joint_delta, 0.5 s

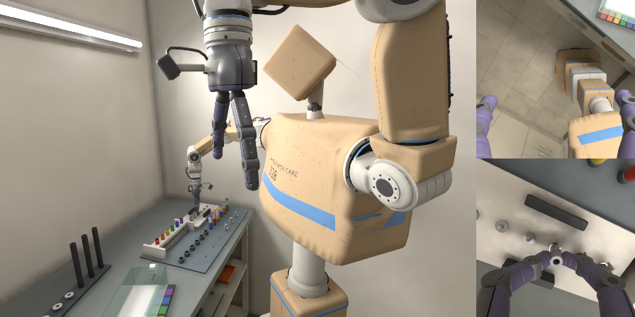R joints 76 81 -115 69 -53 12 9, 236 -649 56, 0 2 -100, 30 96 2, 6, tips 0 -11 145, 0 12 146. L joints 167 5 -147 83 -84 78 -142, 327 244 554, 0 0 -100, 0 -100 0, 126, tips 0 75 146, 0 -74 147. Torso joints 649. Base. Camera 430 564 646, -32 -91 -25, -94 33 -1

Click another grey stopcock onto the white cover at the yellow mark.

R470480492475533518507494t500532478i500454464 L498493497494501505499500 B500500500
